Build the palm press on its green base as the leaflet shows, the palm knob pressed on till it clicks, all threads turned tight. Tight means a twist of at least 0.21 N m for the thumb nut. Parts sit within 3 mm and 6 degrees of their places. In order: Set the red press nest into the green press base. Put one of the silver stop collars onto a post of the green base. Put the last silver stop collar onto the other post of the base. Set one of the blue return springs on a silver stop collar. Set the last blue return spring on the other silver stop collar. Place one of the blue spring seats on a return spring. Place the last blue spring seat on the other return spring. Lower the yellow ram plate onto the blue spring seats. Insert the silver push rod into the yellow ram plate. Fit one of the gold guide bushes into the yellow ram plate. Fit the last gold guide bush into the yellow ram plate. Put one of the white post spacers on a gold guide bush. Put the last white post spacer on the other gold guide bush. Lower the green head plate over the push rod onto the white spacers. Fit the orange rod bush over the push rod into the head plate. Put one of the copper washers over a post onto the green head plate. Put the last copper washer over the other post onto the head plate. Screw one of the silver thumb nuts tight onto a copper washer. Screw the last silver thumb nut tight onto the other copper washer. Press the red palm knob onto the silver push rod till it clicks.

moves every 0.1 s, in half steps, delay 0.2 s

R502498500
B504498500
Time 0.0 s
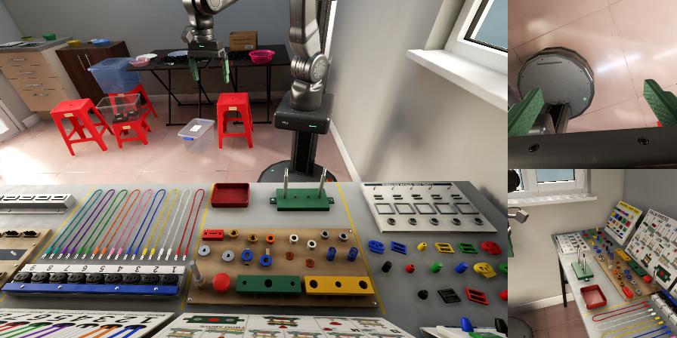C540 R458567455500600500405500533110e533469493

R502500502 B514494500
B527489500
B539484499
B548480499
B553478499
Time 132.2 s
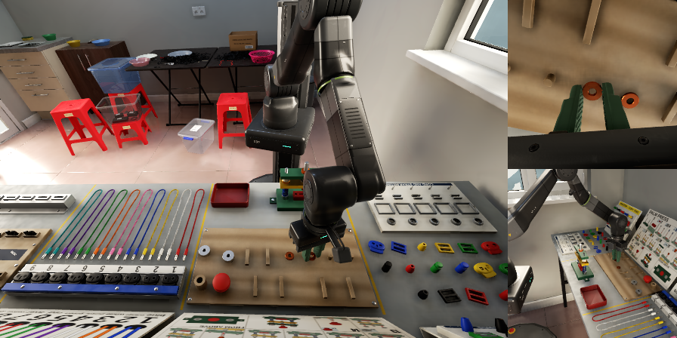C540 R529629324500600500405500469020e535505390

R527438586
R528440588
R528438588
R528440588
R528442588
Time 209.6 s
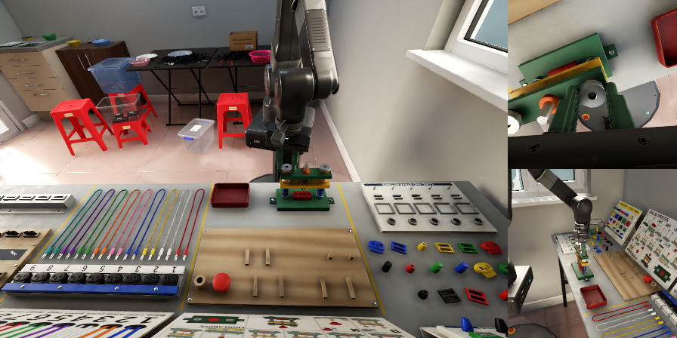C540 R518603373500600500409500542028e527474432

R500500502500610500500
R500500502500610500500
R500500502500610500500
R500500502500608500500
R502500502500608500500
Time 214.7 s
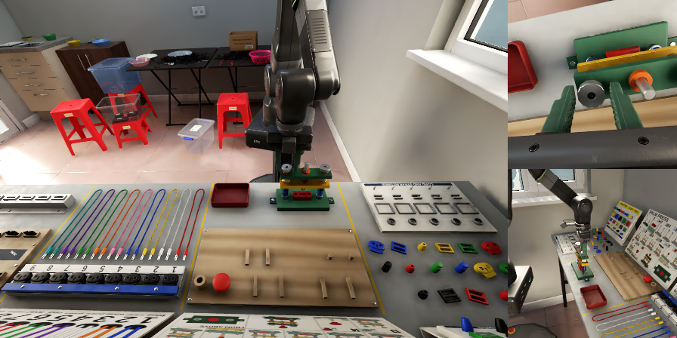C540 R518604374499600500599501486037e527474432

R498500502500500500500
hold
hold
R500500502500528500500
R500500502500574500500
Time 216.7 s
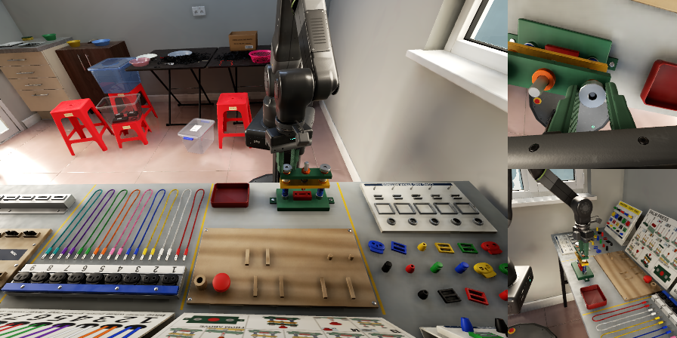C540 R518604373500600500402500482028e527474432

R501500504500608500500
R501500504500608500500
R501500504500610500500
R503500503500610500500
R503500503500610500500
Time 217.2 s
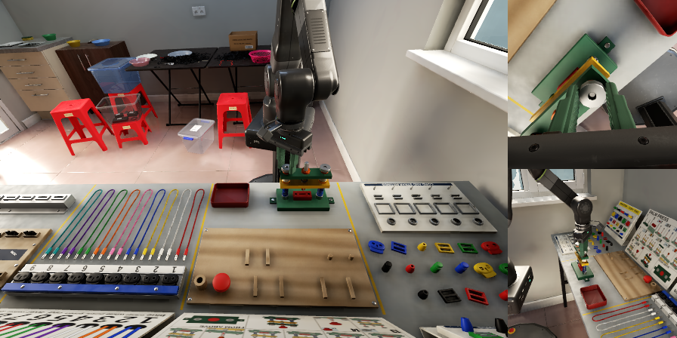C540 R517604373500600500434500575028e527474432

R502500502500610500500
R502500502500610500500
R502500502500608500500
R502500502500608500500
R502500502500610500500
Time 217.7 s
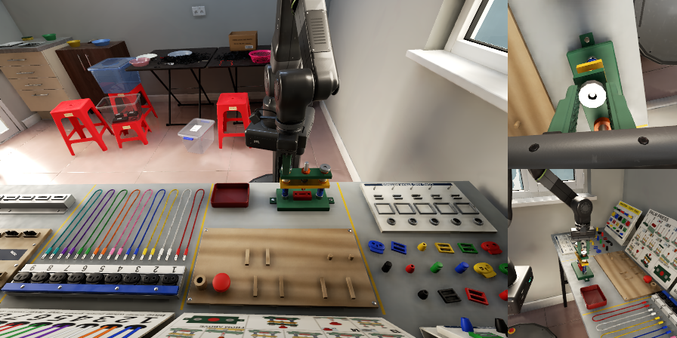C540 R517604374500600500530500595028e527474432

R502500502500610500500
R502500502500582500500
R502500502500536500500
R502500502500508500500
hold
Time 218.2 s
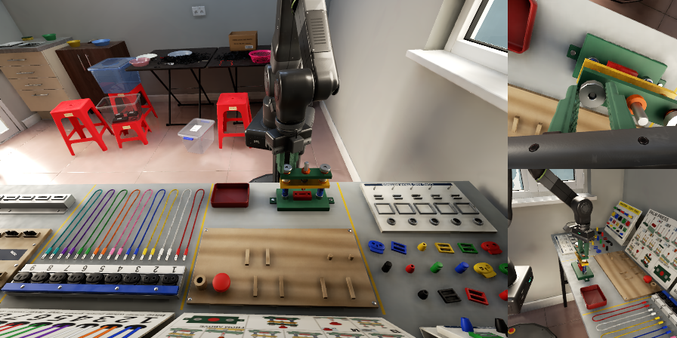C540 R517604374500600500592500538028e527474432

R500500502
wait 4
R500498502500500500500
hold
hold
hold
R500498502500500500510
R500498502500500500509
hold
hold
hold
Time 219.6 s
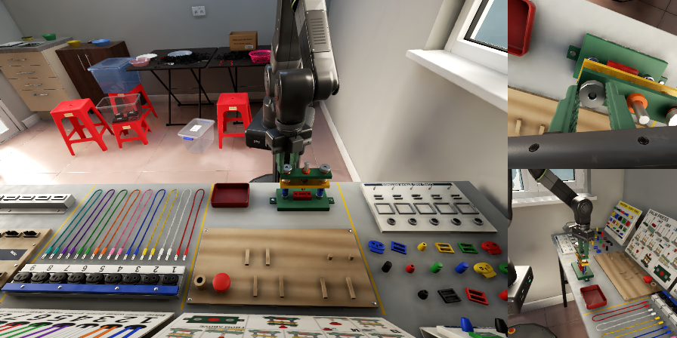C540 R517604374500600500593500537028e527474432

hold
R498500500500486500500
R500500500500446500500
R500500502500408500500
R500500502500392500500
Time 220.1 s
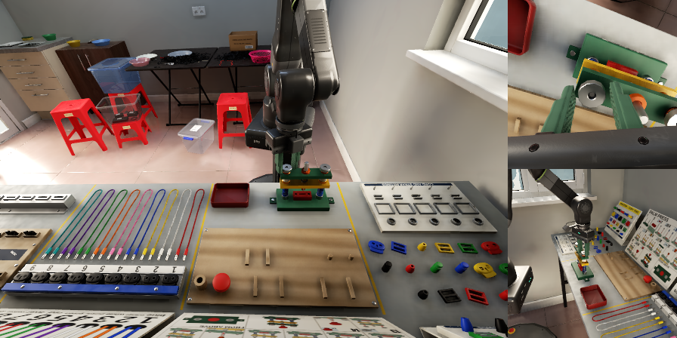C540 R518604374500600500591500541037e527474432

R500500502500390500500
R500498502500390500500
R500498502500392500500
R500498500500392500500
R498500500500390500500
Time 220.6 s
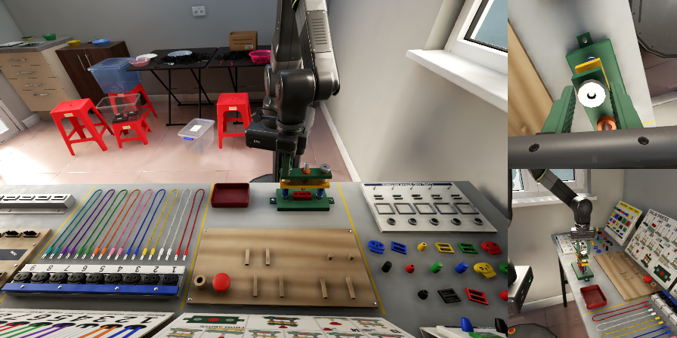C540 R518604374499600500519500598037e527474432

R498500500502390500500
R500500502502390500500
R500498502500390500500
R500498502500392500500
R498498502500392500500
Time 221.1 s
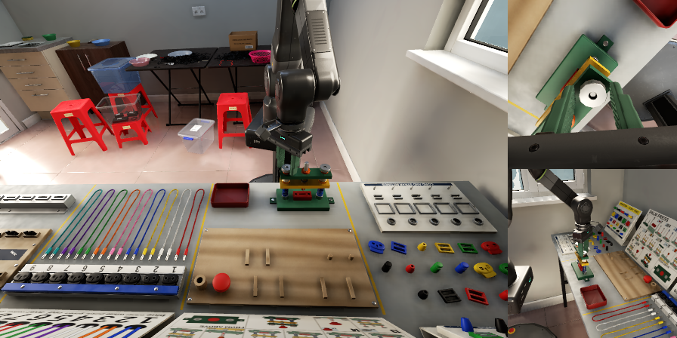C540 R518604373500600500426499567037e527474432

R498500502500390500500
R500500502500390500500
R500500500500392500500
R500498500500392500500
R500498502500390500500
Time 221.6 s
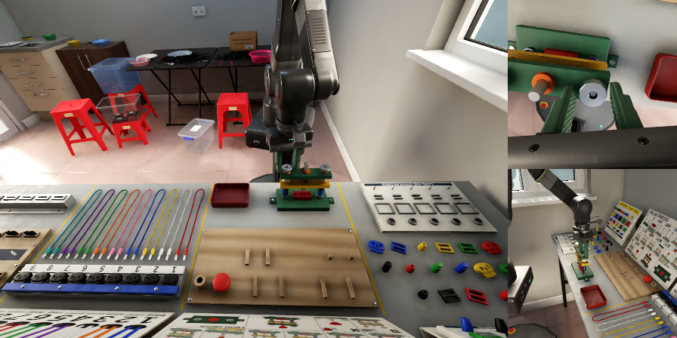C540 R518604374500600500404500471037e527474432

R500498502500390500500
R498500502500390500500
R498500502500390500500
R498500502502392500500
R500498500500392500500
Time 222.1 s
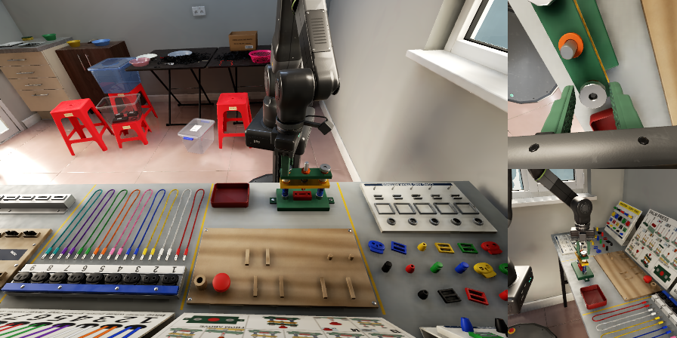C540 R518604374500600500475500403037e527474432

R500498500500390500500
R500498502500390500500
R498500502500392500500
R498500502500392500500
R498500502500404500500
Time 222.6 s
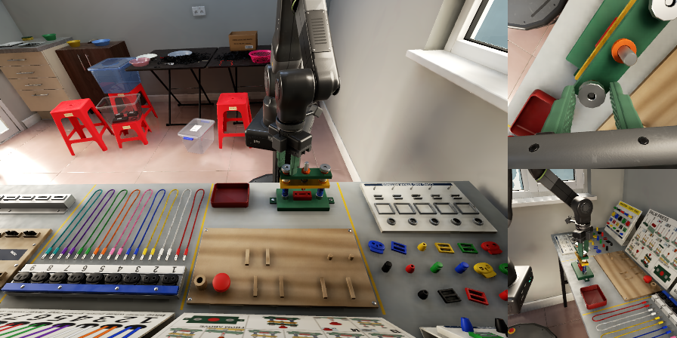C540 R518604374500600500570500429037e527474432

R500498502500444500500
hold
hold
R500500502500500498463
hold
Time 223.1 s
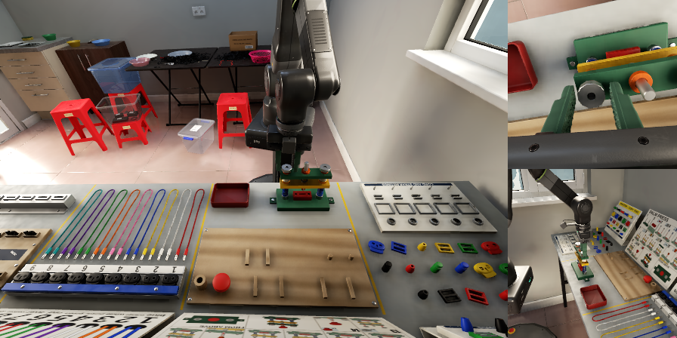C540 R518604374499600500599501486037e527474432

hold
R498498500
hold
hold
R500498500500514500500
